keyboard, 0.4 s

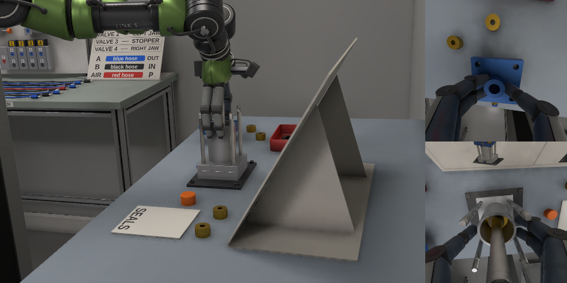R 1 281 1060, 0 100 -3, -28 -2 -96, 59, tips 0 -39 145, 12 38 147, -12 37 147. L 1 327 1314, 2 100 7, -27 7 -96, 21, tips 0 19 144, 12 -19 146, -12 -18 146. Base. Camera 387, -2 28 96, 100 5 0

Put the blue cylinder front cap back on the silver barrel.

R> r7 z6 index 0 -1 0 L> x15
